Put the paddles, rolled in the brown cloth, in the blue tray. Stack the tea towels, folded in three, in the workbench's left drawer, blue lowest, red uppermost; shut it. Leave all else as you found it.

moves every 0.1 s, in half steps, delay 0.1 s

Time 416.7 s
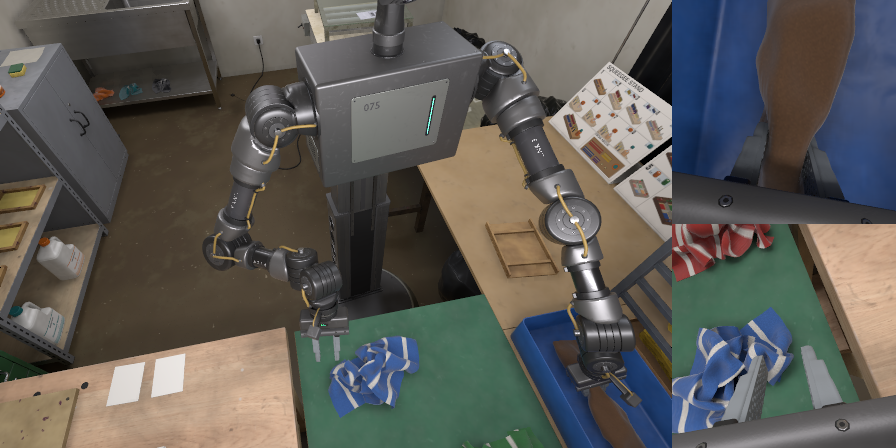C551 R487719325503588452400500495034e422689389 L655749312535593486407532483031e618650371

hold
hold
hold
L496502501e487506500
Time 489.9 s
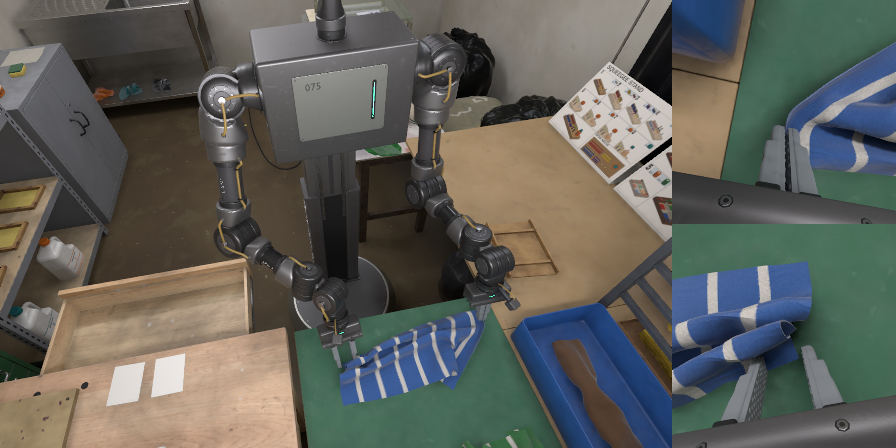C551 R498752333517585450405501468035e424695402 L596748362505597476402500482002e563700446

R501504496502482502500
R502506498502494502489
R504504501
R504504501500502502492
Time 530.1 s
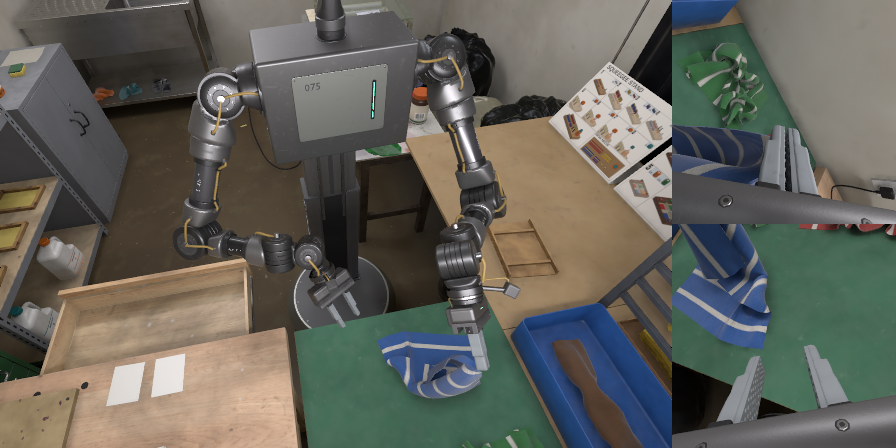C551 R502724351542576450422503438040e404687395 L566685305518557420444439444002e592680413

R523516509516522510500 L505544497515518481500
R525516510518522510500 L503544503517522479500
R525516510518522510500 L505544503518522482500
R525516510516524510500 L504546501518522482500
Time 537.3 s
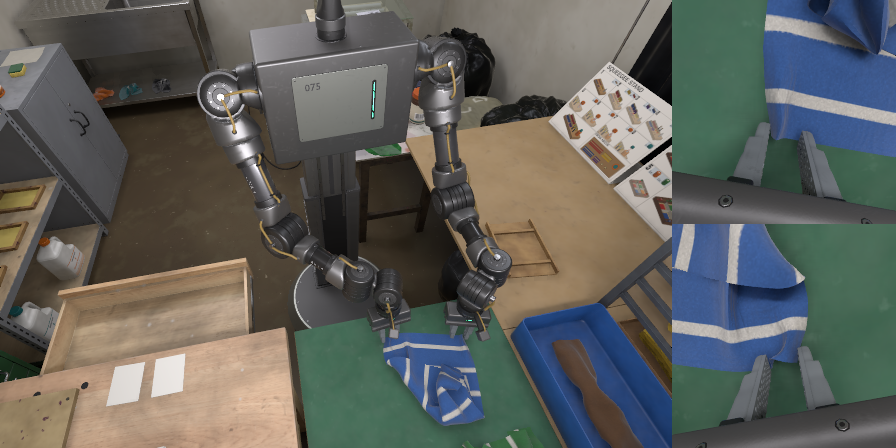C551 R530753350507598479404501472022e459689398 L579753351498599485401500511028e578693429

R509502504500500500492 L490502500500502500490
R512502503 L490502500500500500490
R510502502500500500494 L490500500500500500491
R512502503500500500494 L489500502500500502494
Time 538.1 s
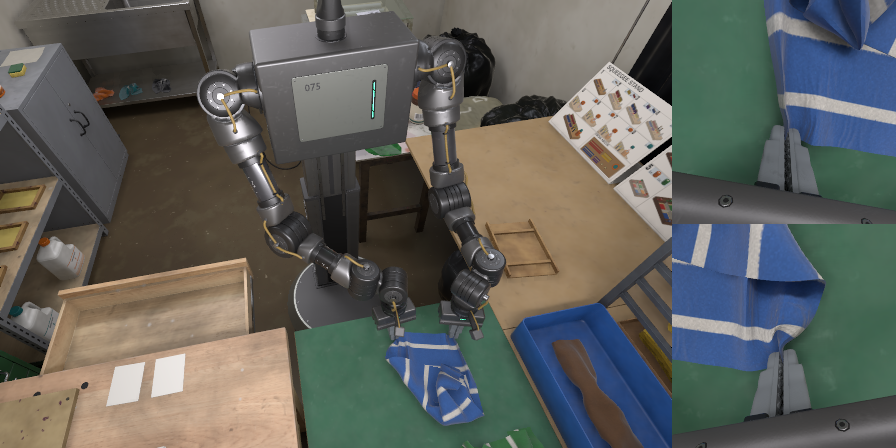C551 R533753351506598479404500473002e462688397 L575753351498599485401500511003e576694430

hold
R502502500
hold
R502500500 L502498500
R498488500 L504486499
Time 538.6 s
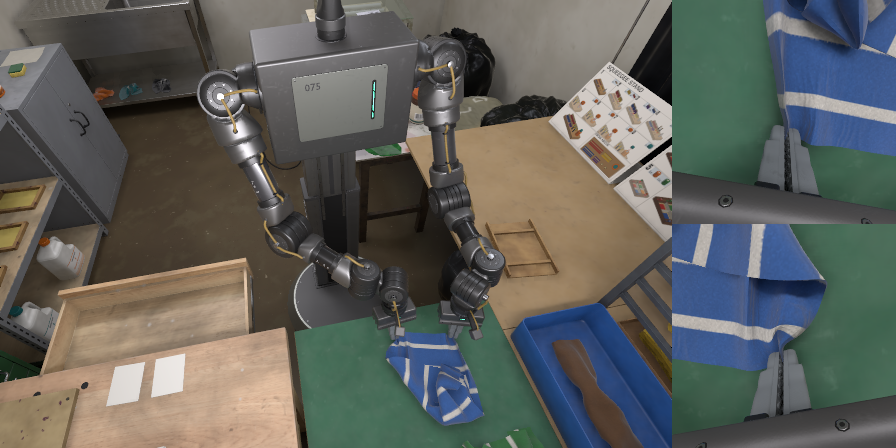C551 R533753351506598479404500473002e462688397 L575753352498599485401500511003e576694430

R494474501 L506474499
R490466500 L508466500
R490468498 L508466502
R494480499 L506480501
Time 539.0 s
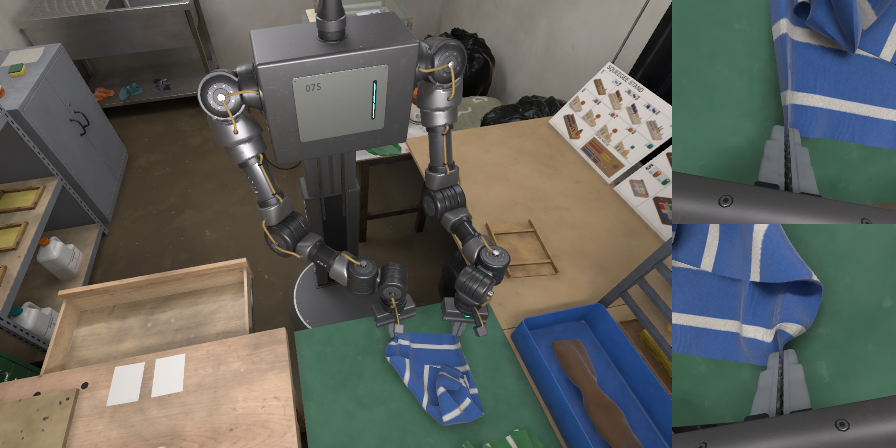C551 R532748351507598479404501472002e461690399 L577748352498599485401499511003e572694428

hold
R500500500 L502500500
hold
hold
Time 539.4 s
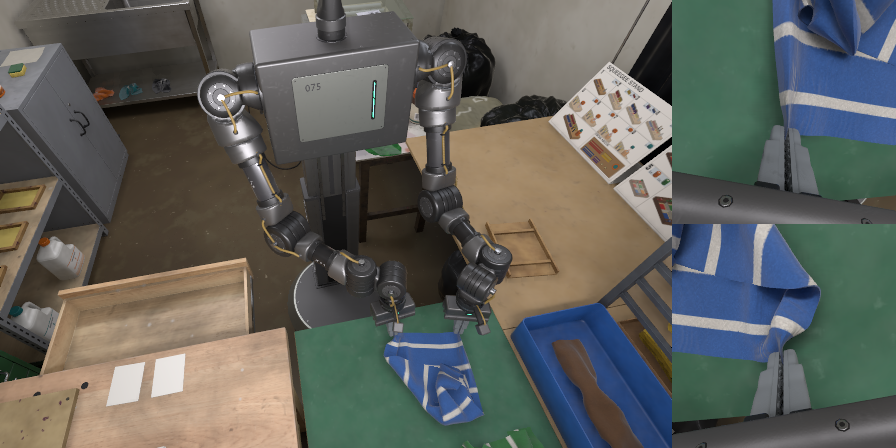C551 R531746351506598479404500472002e460690399 L577746352498599485401500512003e569694427

R486478491494500499500 L495478495492496498500
R472456479488500497500 L492456490484490498500
R465448474486500497500 L488448489480488500500e456510521
R465450474484500497500 L488450491481488502500e460508522
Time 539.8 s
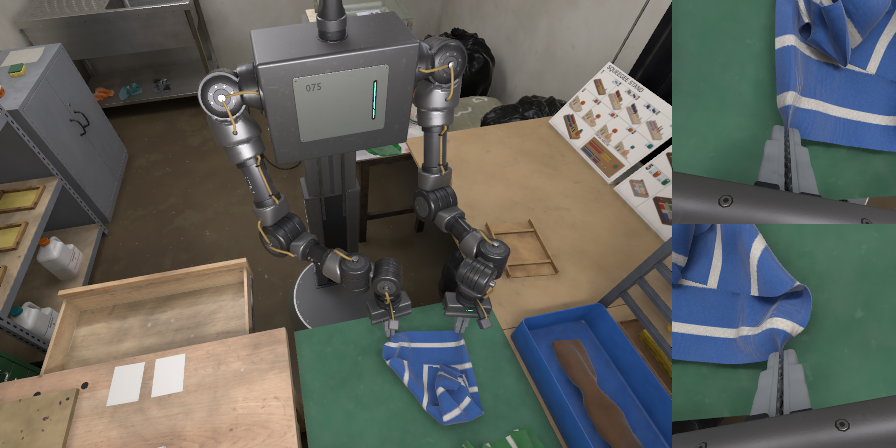C551 R527740348508596474404500472002e457691399 L576740350499597477400501507003e565694428

R467450474484502497500 L492448490481488502500e468506515
R467450474485502495500 L492448490480488500500e477506513
R467450474487500495500 L492450490480486500500
R467448474486502497500 L492448490480488500500
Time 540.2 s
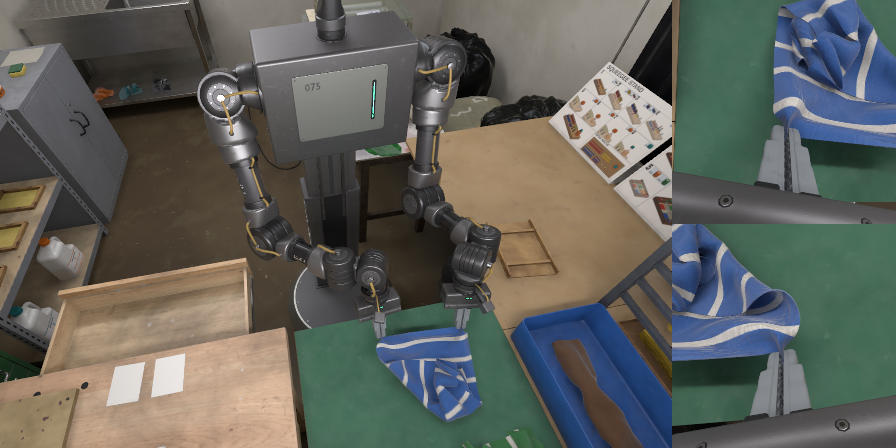C551 R519727342512592462404501473002e447693398 L574727348502592461400500496003e556696432

R469444475484504497500 L488442489482490500500
R470440477484504498500 L488438489484490498500
R469438475484504498500 L488436489484490497500e487500505
R471438475484504498500e487494487 L488436491485490495500e500502508
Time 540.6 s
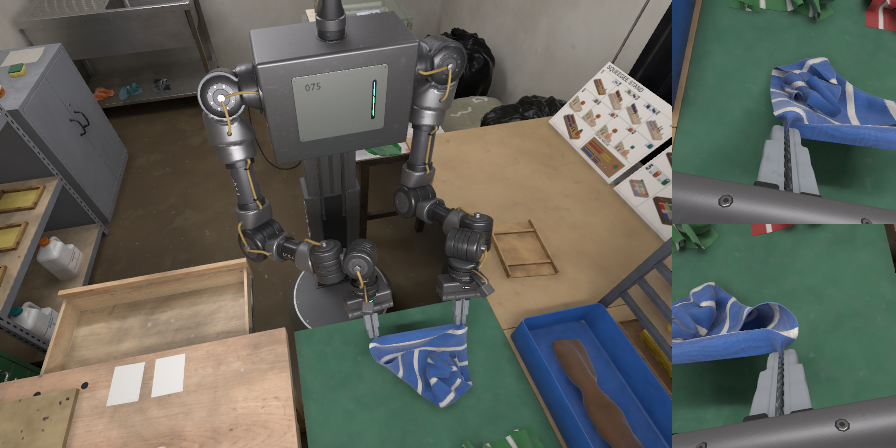C551 R515716338514587453404501474003e443692396 L570716345504587451400499490003e552696433

R469438475486506499500e489494487 L488436491485490495500e510504510
R471436475486506499500e485494482 L492436492484490497500e517504506
R469436475484506498500e482490480 L492436492486490497500e519500498
R467436474484506498490e482490478 L492436492487490495500e521498490
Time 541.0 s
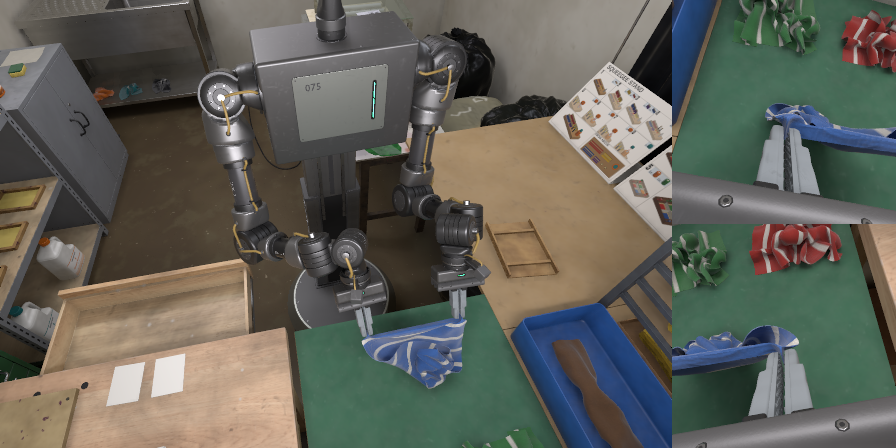C551 R510700332516579442403502475004e439691393 L565700343509580440401499484004e551696434

R465438474484506500500e482490478 L492436492485490495490e524498485
R467438474485506501500e485488476 L493438492485490495500e522496482
R466442476485506501500e483488476 L495442493487492495500e521492478
R467448482486506499500 L497448493489494493500e519492478
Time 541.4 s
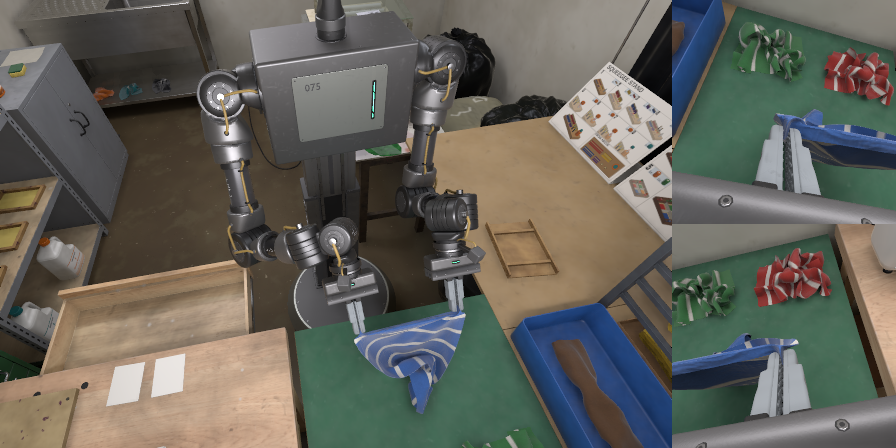C551 R506688328518573434403502475002e438690391 L561688340512573432402498481002e552696431

R465450484486508499500 L497450493489494493500e519492478
R465452482487508501500 L498450491489494493500e518492475
R465452482487506501500 L500452492489494493500e518490475
R465450482487506501500 L500452492489494493500e518488473
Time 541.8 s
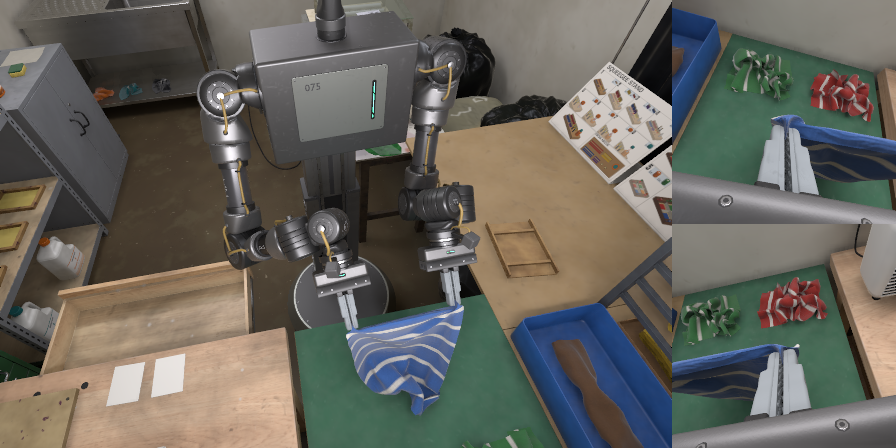C551 R501677326520566427403502475002e435689388 L557677338514566426402498480002e553694427

R465450482487508501500 L500450492489494493500e517488471
R465450484487508501500 L500450492487494493500e515486471
R463450483488508499500 L500450492489494493500e515484471
R465450482486508499500 L501450494489494493500e515484471
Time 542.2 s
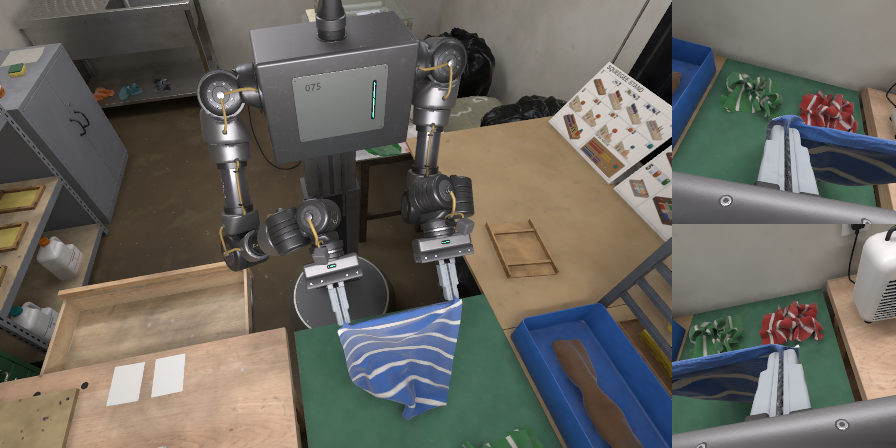C551 R497665323521557421403502475002e434687385 L552664335515557419402499481003e554690420

R472450486486506499500 L509452498489492493500
R479448491487508501500 L514450501489492495500
R483450494488508499500 L520450502489492495500
R485446495488508499500 L522448503487492493500
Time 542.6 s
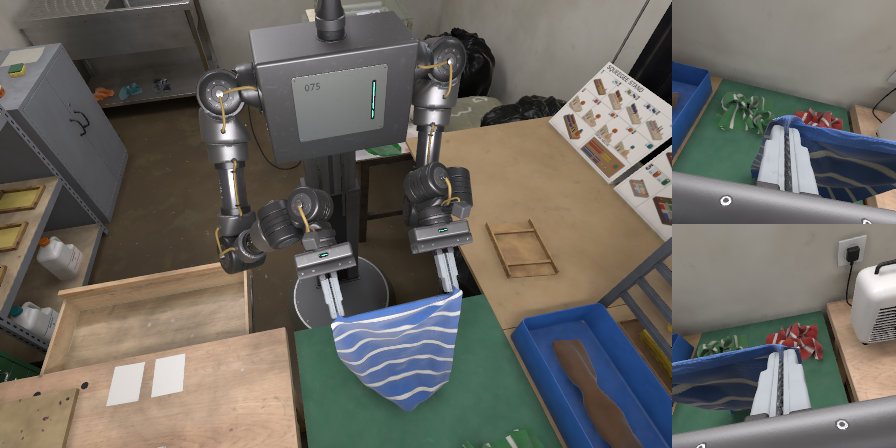C551 R495655322522549416403501475002e433684382 L551655335515549414402498481003e554688416

R485448495488508499500 L520450502489492493500
R483448492488508499500 L518450504489492495500
R483450492488508499500 L518450504489492495500
R483452494488508499500 L518452502489492493500
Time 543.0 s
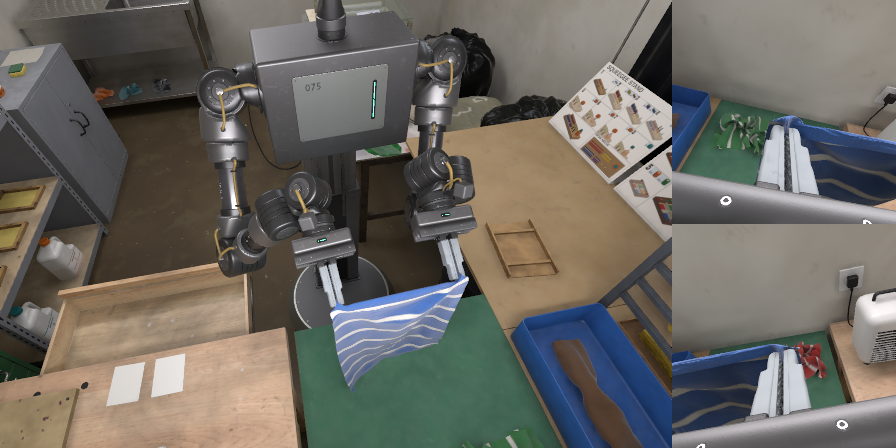C551 R495644322524541412403501474002e434681377 L551644335517540410402499481003e554686412

R483470494492508500500 L520470502e504488482
L520492502498492498500e502496492
Le507498497
R485500495
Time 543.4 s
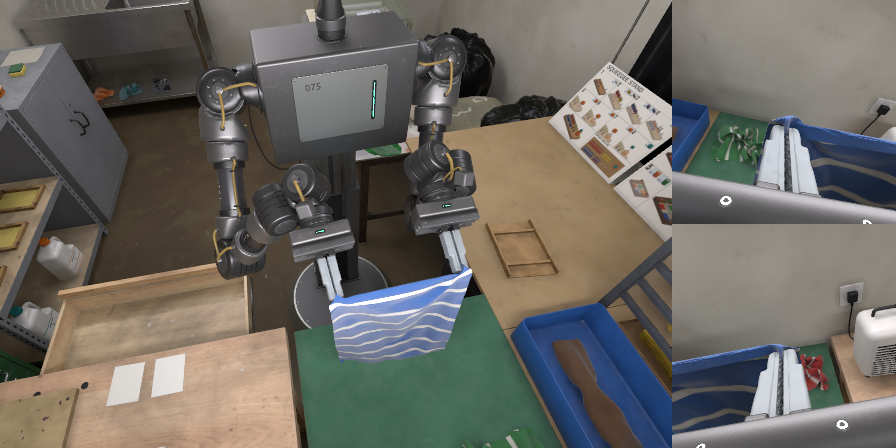C551 R495639322524536410403500474002e435678374 L551638335517536408402499482003e554683409

R485500495
hold
hold
hold
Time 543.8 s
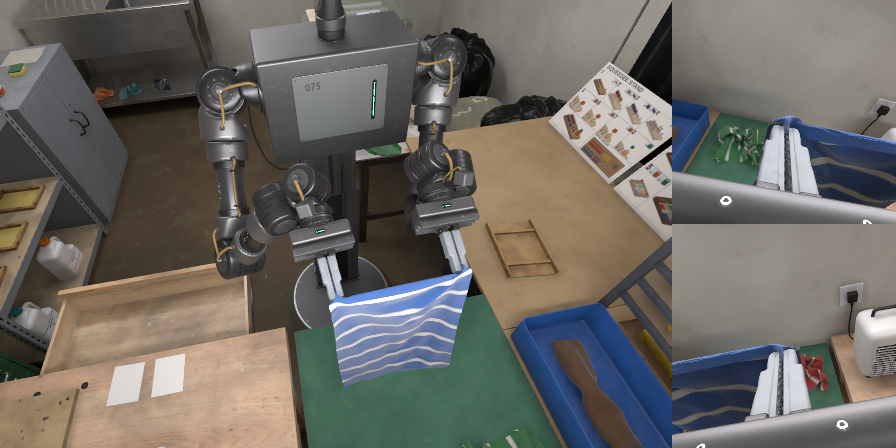C551 R495639323524536410403500474002e435678373 L551638335517535408402499481003e554683409

hold
hold
L520502504
hold
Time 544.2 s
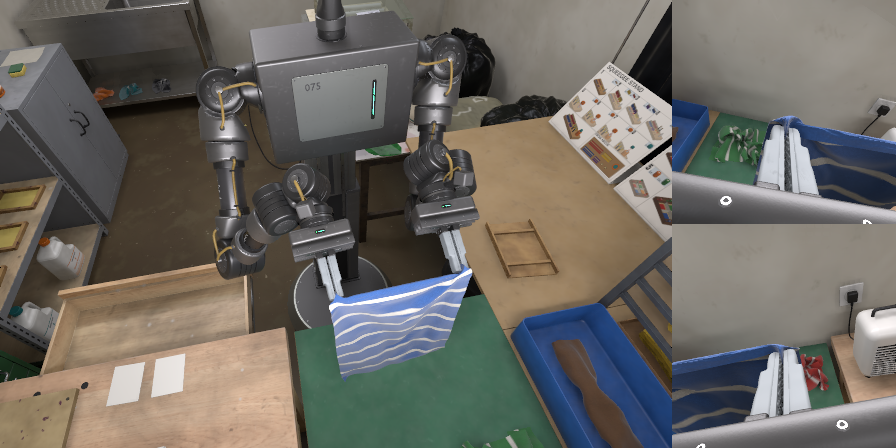C551 R495639323524536410403500474002e435678373 L551638335517535408402499481003e554683409

hold
hold
hold
hold
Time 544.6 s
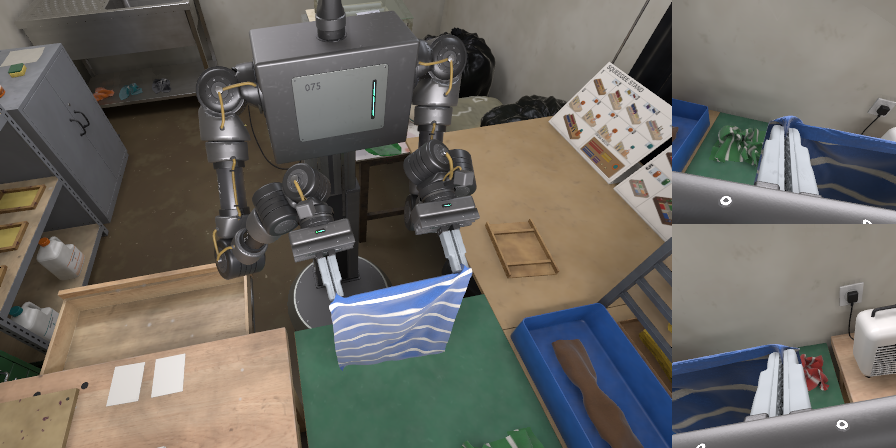C551 R495639323524536410403500474002e435678373 L551638335517535408402499481003e553683409

hold
hold
hold
hold
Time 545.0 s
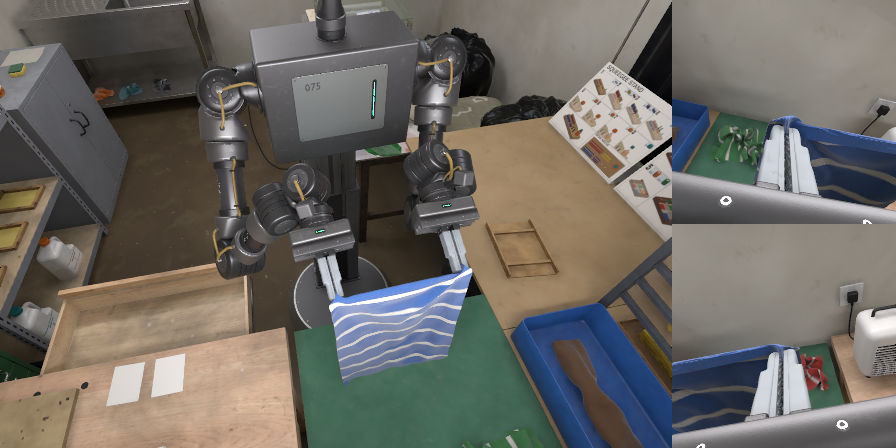C551 R495639323524536410403500474002e435678373 L551638335517535408402499481003e553683409

hold
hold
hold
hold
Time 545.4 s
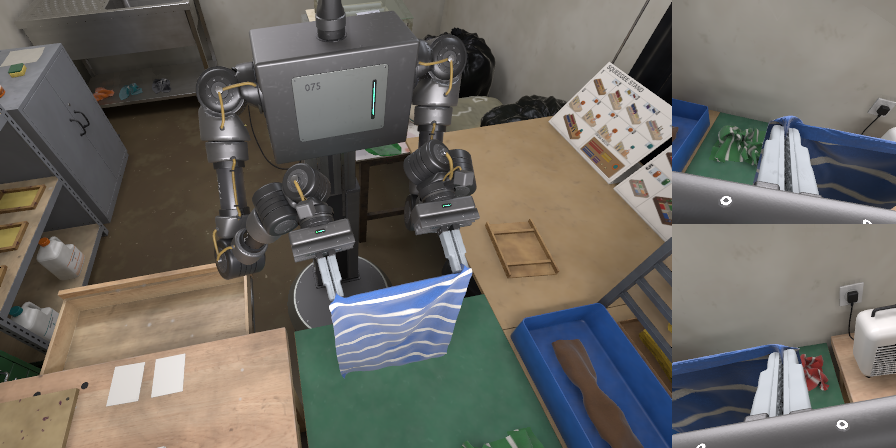C551 R495639323524536410403500474002e435678373 L551638335517536408402499481003e553683409

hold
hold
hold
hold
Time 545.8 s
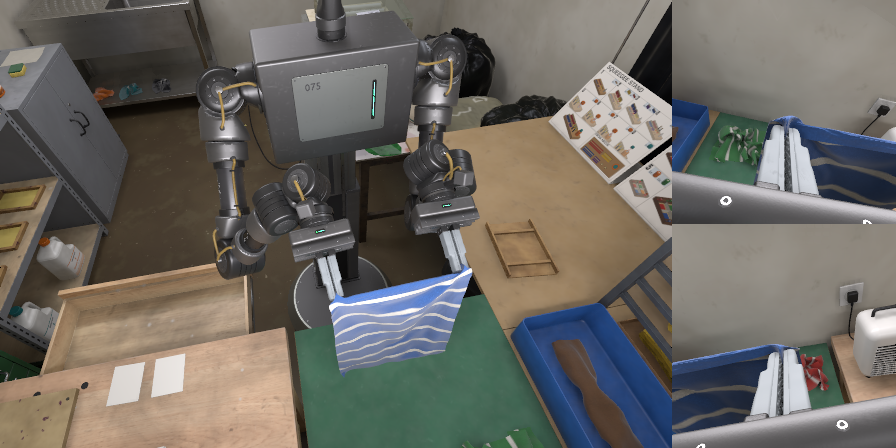C551 R495639323524536410403500474002e435678373 L551638335517535408402499481003e553683409

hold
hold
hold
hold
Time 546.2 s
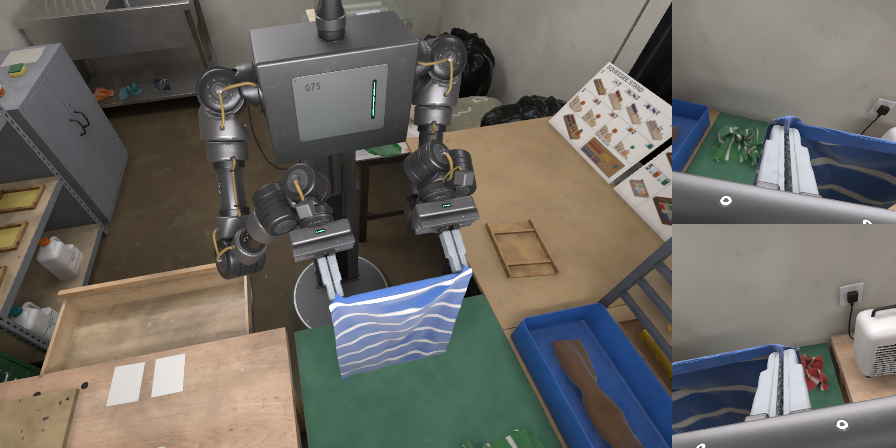C551 R495639323524536410403500474002e435678373 L551638335517535408402499481003e553683409

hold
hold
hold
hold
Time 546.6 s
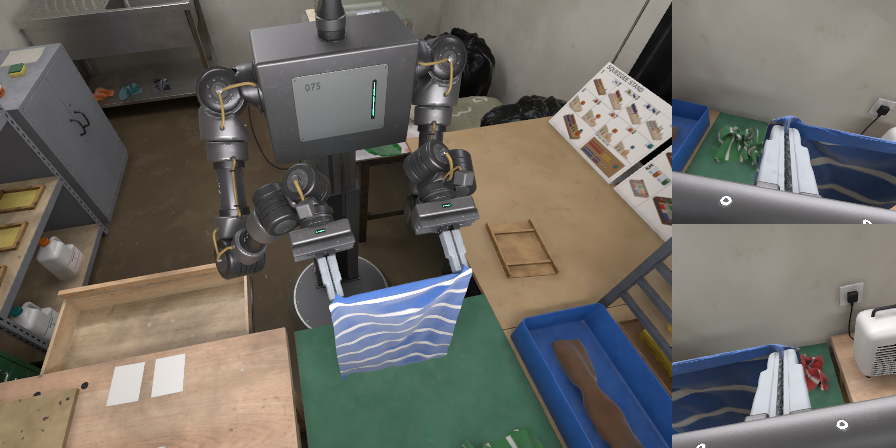C551 R495639323524536410403500474002e435678373 L551638335517535408402499481003e553683409

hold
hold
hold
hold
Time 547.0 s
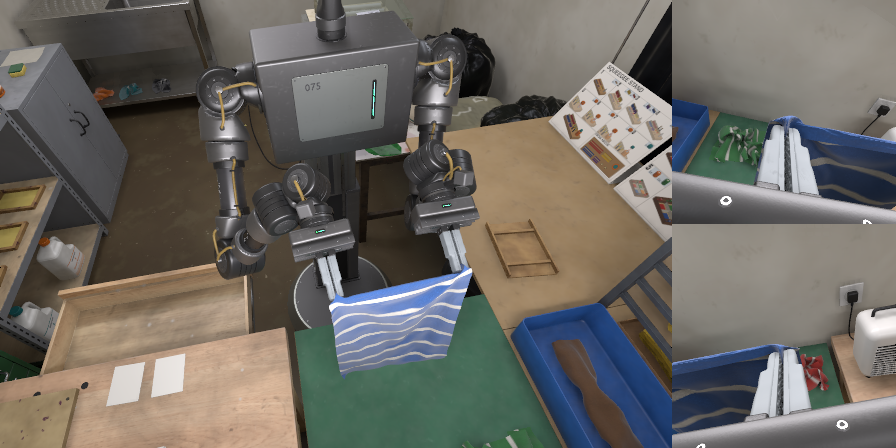C551 R495639323524536410403500474002e435678373 L551638335517535408402499481003e553683409

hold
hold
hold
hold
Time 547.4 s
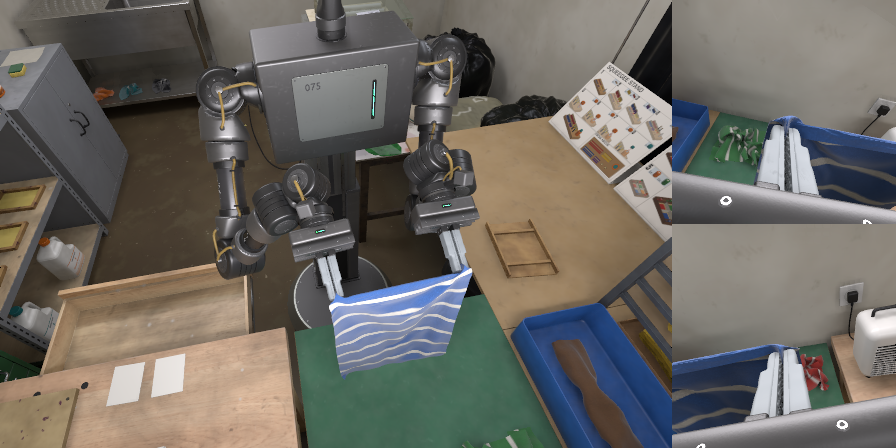C551 R495639323524536410403500474002e435678373 L551638335517535408402499481003e553683409

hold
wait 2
R491500496 L512502501
R498500498 L504502499
R503500497 L500502498
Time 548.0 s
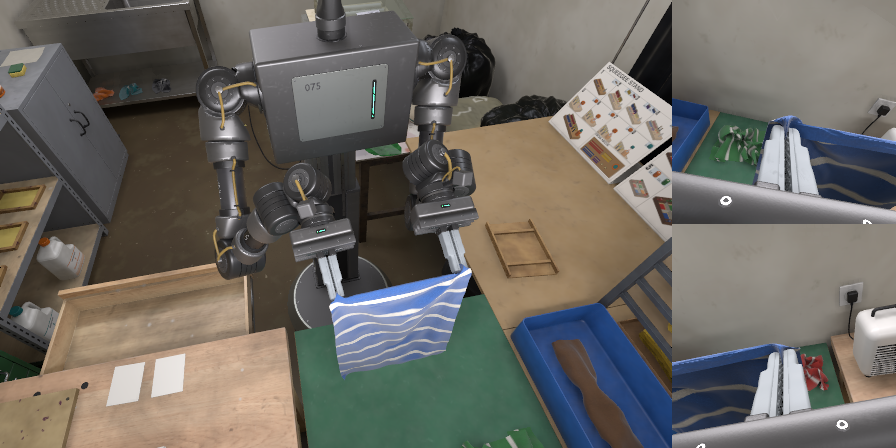C551 R496639323523536410403500475002e435678373 L550638335518536408402499481002e554683409

R507500497 L498502498
R504502499 L498502498
hold
R500500500
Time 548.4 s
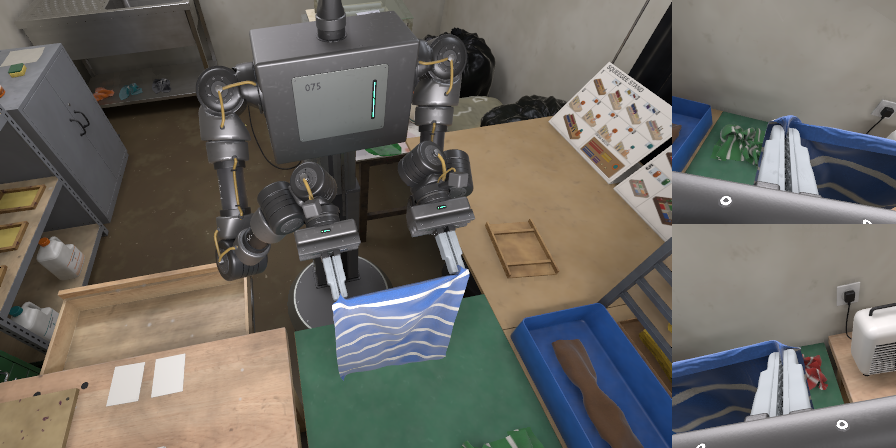C551 R497639323521536409403500477002e436676371 L549638334520536409402500478002e554682407

hold
hold
hold
hold
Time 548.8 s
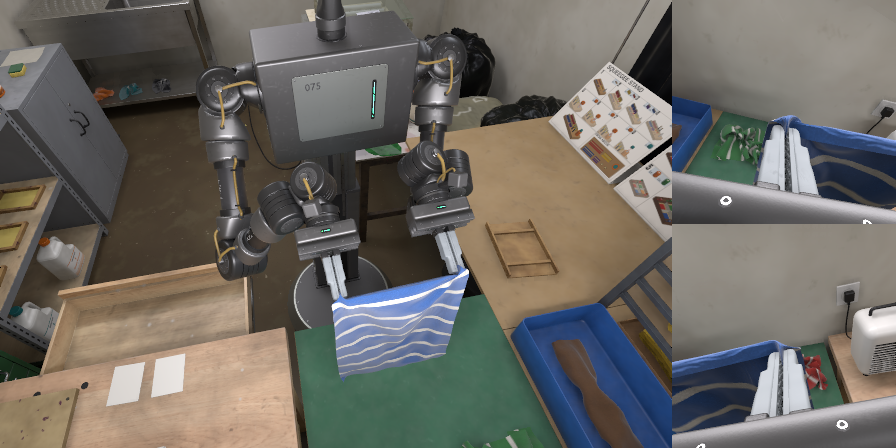C551 R497639323521536409403500478002e436676371 L549638334520536409402500478002e554682407

hold
hold
hold
hold
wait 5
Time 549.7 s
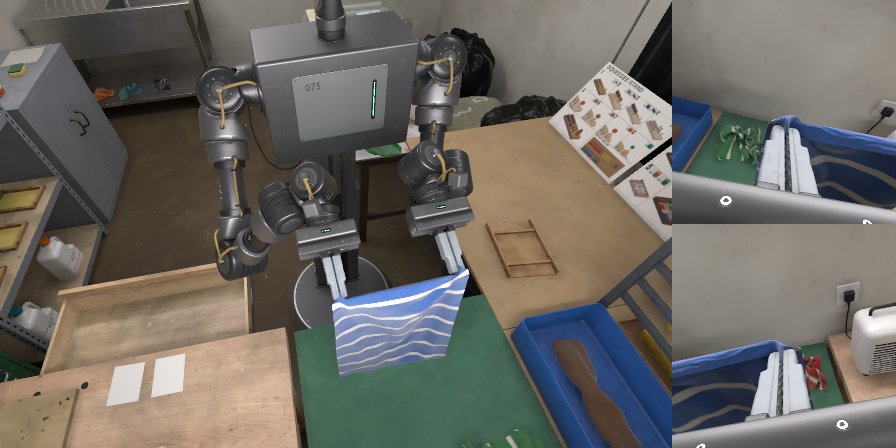C551 R497639323521536409403500478002e437676371 L549638334520536409402500478002e554682407

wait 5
B500500501
B498500506
B495500514
B493500523
R503498505 L505500505 B491500530
